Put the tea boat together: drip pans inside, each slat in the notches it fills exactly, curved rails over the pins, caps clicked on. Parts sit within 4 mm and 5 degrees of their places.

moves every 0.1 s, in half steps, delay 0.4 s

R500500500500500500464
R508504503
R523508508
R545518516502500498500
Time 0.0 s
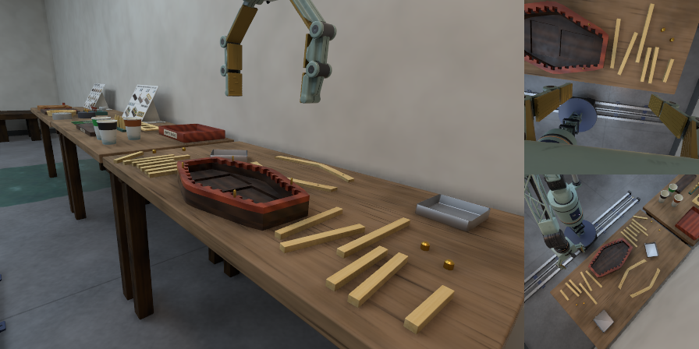C517 R503507379500600500566500424176e417342364

R568524524504502496500
R585532529
R593536532504502496500
R597536534503502494500
R599536532505500492500
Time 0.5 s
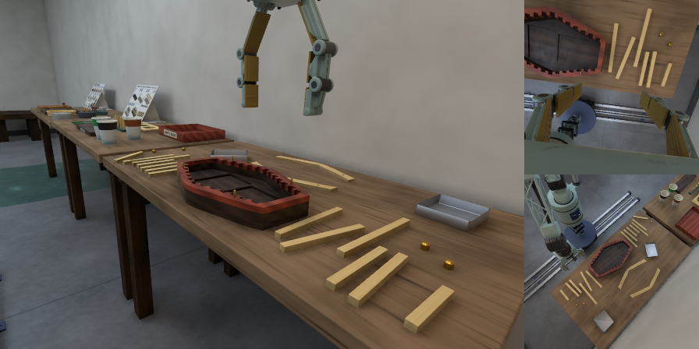C517 R509509382501600501565500424140e421344365

R599536534505500492500
R599536534505502490500
R599536536
R599536534505502490500
R599538534505502490500
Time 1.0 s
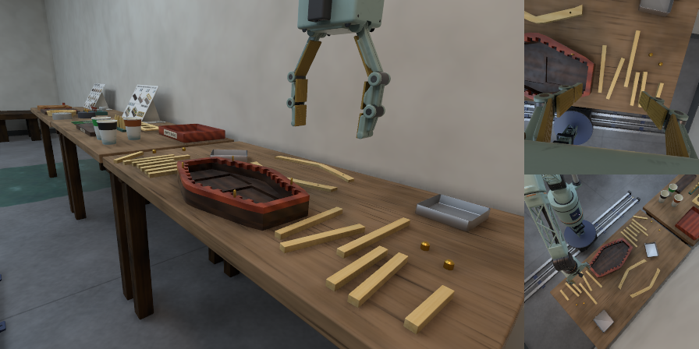C517 R535518390502600503564501424140e440359369

R599536534505502490500
R599538536505502490500
R599538534505502490500
R599536534505502490500
R601536536505502490500
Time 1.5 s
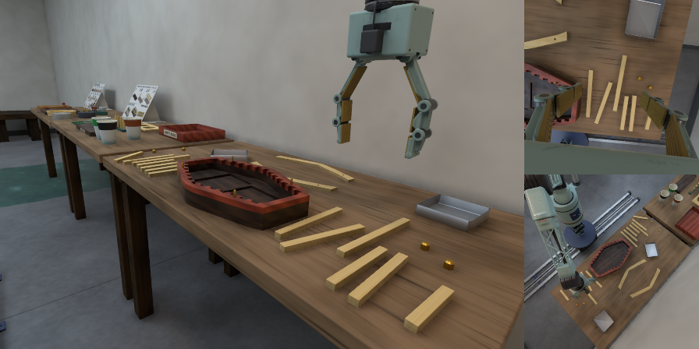C517 R561528399506600506563501422140e457379374

R601540536505502490500
R599540534505502490500
R591540533505502490500
R583540529505500490500
R574542526505500490500
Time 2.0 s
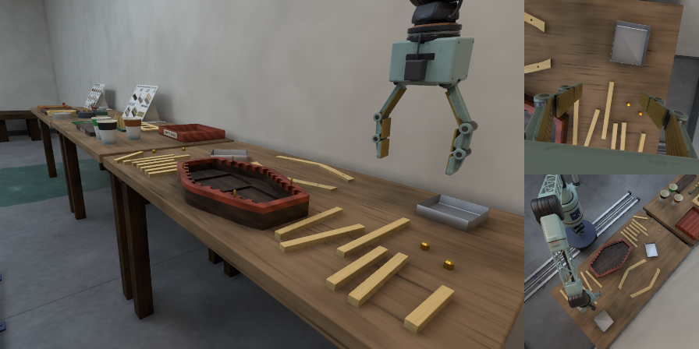C517 R588537409509599509562501421140e473404378

R566546521505502490500
R558548519
R545548516
R531550511
R518542505502500494500
